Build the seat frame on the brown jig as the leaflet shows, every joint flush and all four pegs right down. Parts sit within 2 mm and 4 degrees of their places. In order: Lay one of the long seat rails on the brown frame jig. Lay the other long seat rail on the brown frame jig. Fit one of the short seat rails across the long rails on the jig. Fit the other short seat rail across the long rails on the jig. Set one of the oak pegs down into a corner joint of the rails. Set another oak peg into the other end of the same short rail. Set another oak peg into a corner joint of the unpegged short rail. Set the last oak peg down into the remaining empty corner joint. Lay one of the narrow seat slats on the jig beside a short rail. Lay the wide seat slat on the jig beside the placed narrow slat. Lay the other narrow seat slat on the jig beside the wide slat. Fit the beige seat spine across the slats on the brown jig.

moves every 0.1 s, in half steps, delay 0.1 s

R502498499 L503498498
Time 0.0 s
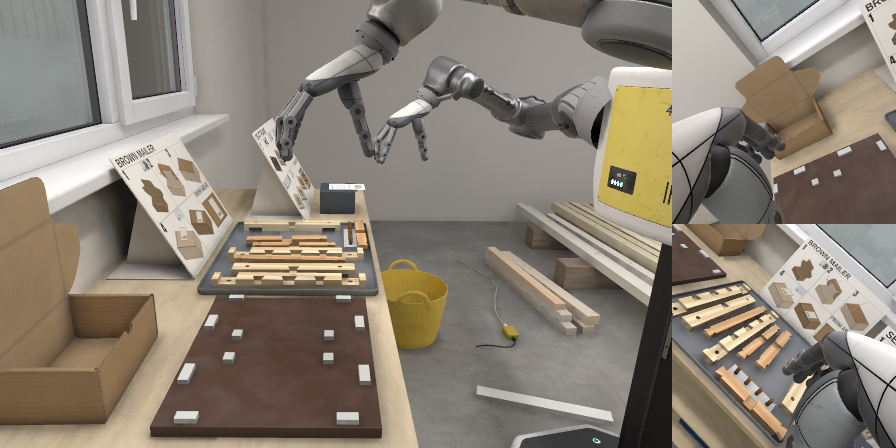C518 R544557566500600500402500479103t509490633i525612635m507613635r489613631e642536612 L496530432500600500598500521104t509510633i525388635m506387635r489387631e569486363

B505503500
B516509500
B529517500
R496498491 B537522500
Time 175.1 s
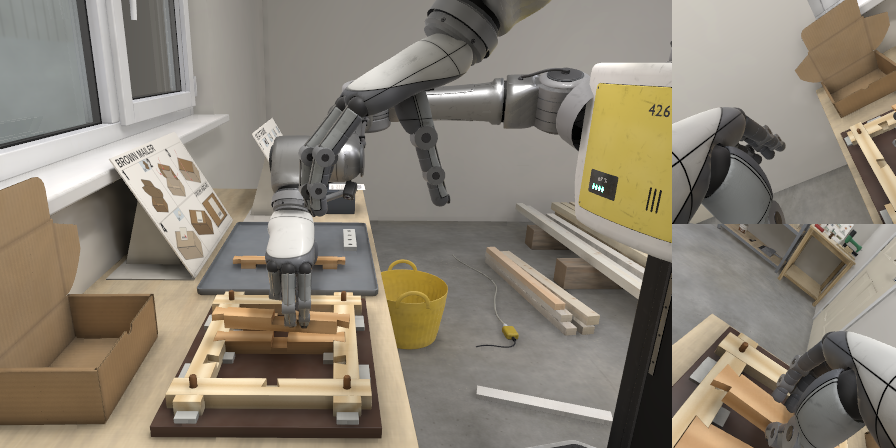C518 R486587412499600500497500400018t516535634i525570635m507569635r489546560e517521518 L509530366500600500598500521104t509510633i525388635m506387635r489387631e591487305

R497524480t500523492
R499520496t500523491
R501510504t500523491
Rt500523492
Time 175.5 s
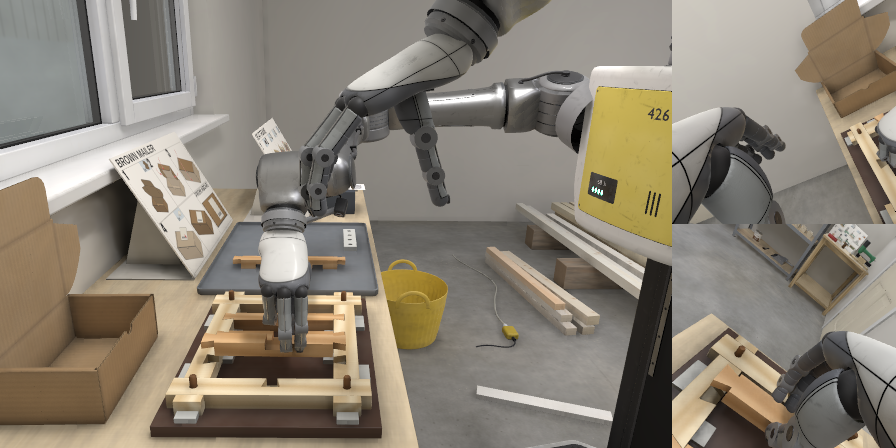C518 R485593406499600500503500400018t516534634i525570635m507569635r489546560e516524510 L509530366500600500598500521104t509510633i525388635m506387635r489387631e591488305

Rt500523492
Rt500523492
Rt500523492
Rt500523492
Rt500523492
R501498504t500523492
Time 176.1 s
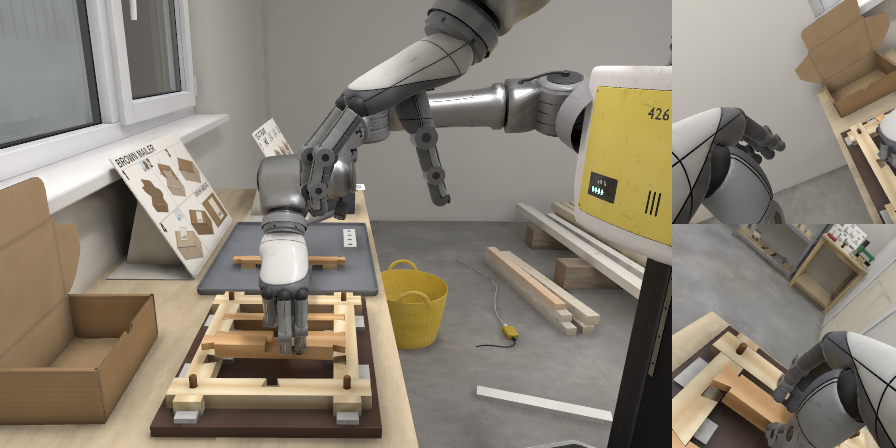C518 R485593406499600500503500400018t516534634i525570635m507569635r489546560e516524511 L509530366500600500598500521104t509510633i525388635m506387635r489387631e591488305

Rt500523492
Rt500523492
Rt500523492
Rt499523492
R502498503497500500500t499523492
R502498506493498500500t499523492
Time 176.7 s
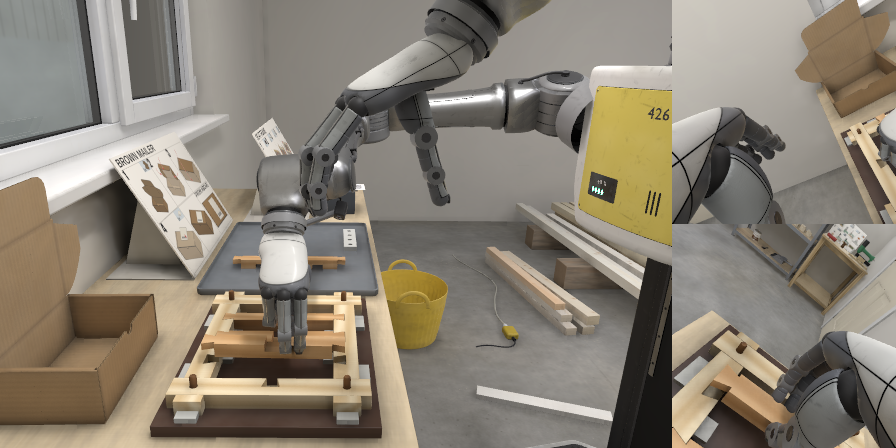C518 R484593406499600499503499400018t516534634i525570635m507569635r489546560e516525511 L509530366500600500598500521104t509510633i525388635m506387635r489387631e591488305

R502502506490498500500t499523492
R502506503t499523492
R504508502t499523492
R503508500t499523492
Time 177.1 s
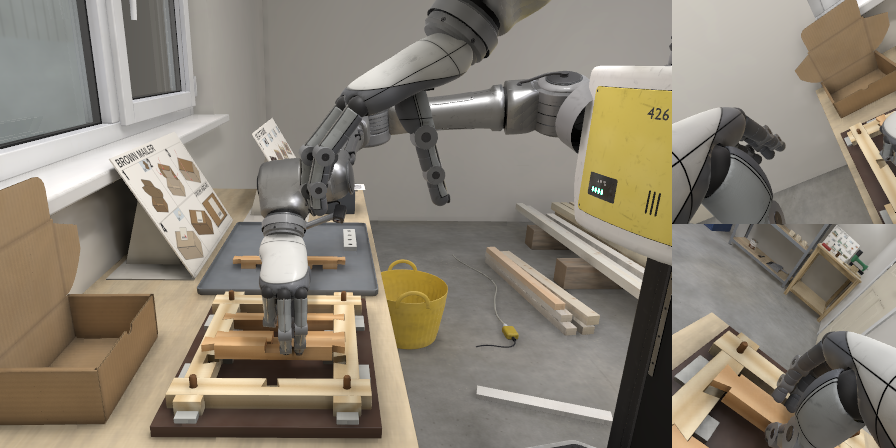C518 R484594407499600495504495400018t516534634i525570635m507569635r489546560e516527513 L509530366500600500598500521104t509510633i525388635m506387635r489387631e591488305

R504508502t499523492
R504506502t499523492
Rt499523492m499487494
R498502501t499523492
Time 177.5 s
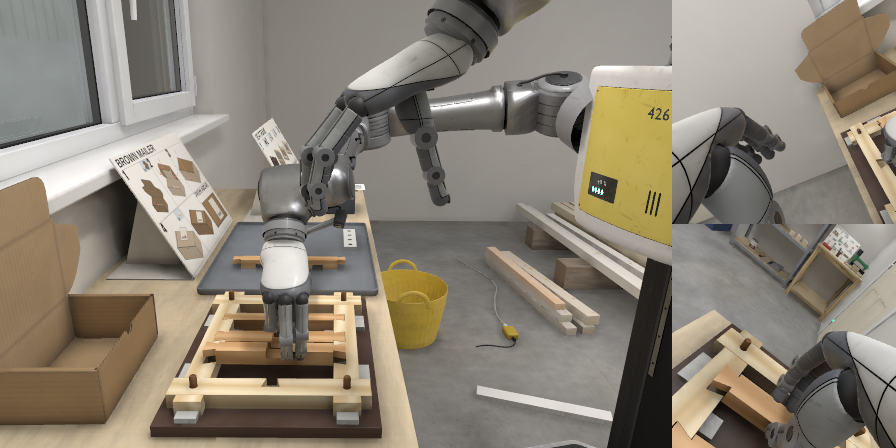C518 R485596407499600495504495400018t516534634i525570635m507569635r489546560e516528513 L509530366500600500598500521104t509510633i525388635m506387635r489387631e591488305

R498504501t499523492
R501504502t499523492
R504506502t499523492
R504508502t498523492
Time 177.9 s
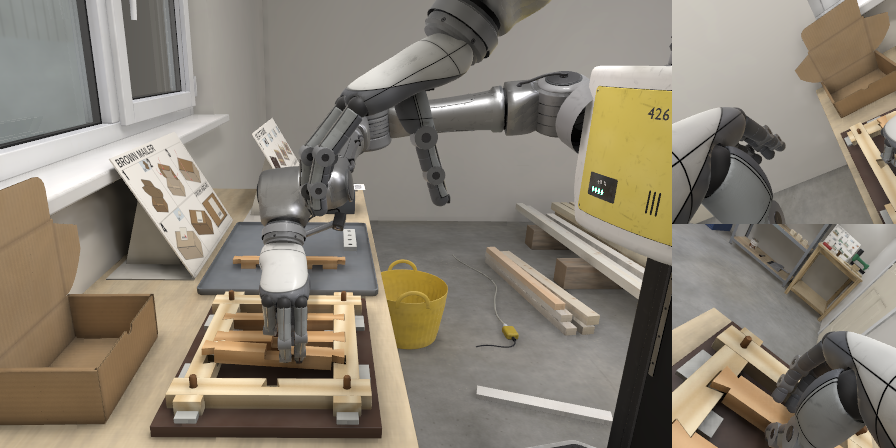C518 R484597407499600495504495400018t516534634i525569635m506568634r489546560e517529513 L509530366500600500598500521104t509510633i525388635m506387635r489387631e591488305

R502508503t498523492
R504508505t498523492
R502508506t498523492
Rt498523492
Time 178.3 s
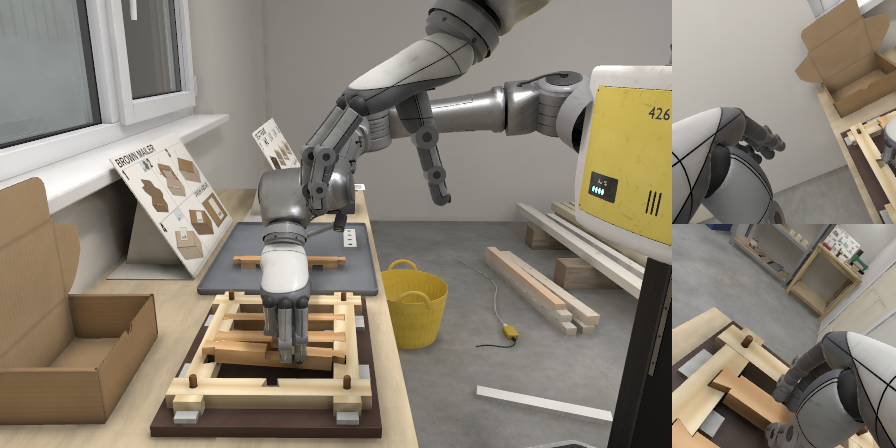C518 R484598407499600494504494400018t516534634i525569635m506568634r489546560e517529513 L509530366500600500598500521104t509510633i525388635m506387635r489387631e591488305

R501510504t498523492
R502510499t498523492
R501498502500500500500t498523492m500488495
Rt498523492
Rt498523492
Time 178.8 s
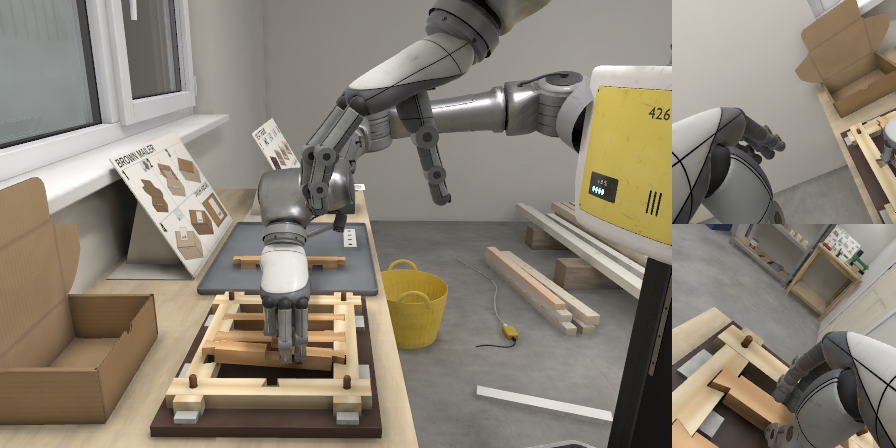C518 R484598407498600494504494400018t516534634i525569635m506568634r489546560e517529513 L509530366500600500598500521104t509510633i525388635m506387635r489387631e591488305

Rt498523492
Rt498523492
Rt497523492
Rt497523492
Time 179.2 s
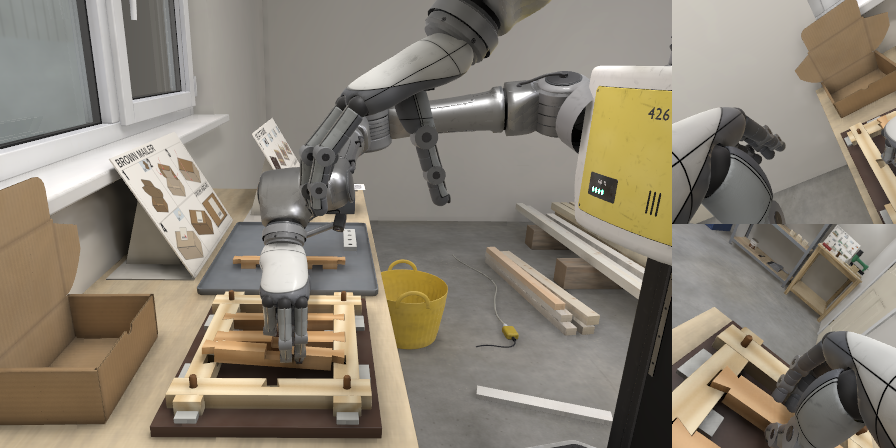C518 R484598407498600494504494400018t516534634i525569635m507568634r489546560e517529513 L509530366500600500598500521104t509510633i525388635m506387635r489387631e591488305

R504496502501500502500t497523492
R504492502504498502500t497523492
R505488504504498502500t497523492
R504492502503498500500t497523492
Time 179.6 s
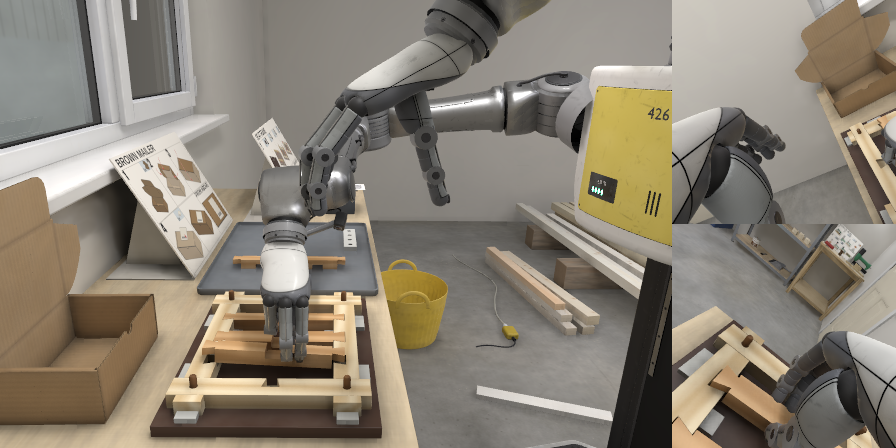C518 R485597407498600496505496400018t516534634i525569635m507568634r489546560e516529513 L509530366500600500598500521104t509510633i525388635m506387635r489387631e591488305

R504496502500498497500t497523492
R501498502499500496500t497523492
R497500502500500497500t497523492
R498500501500500497500t497523492
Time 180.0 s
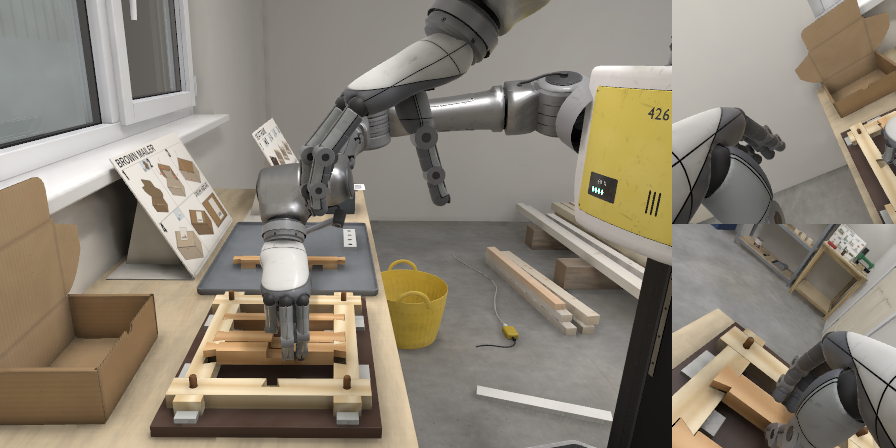C518 R485597407500600497505497400018t516534634i525569635m507568634r489546560e516528513 L509530366500600500598500521104t509510633i525388635m506387635r489387631e591488305

R501500502499500496500t497523492
R501500502501500494500t497523492
R500502503501500494500t497523492
R501502502t497523492
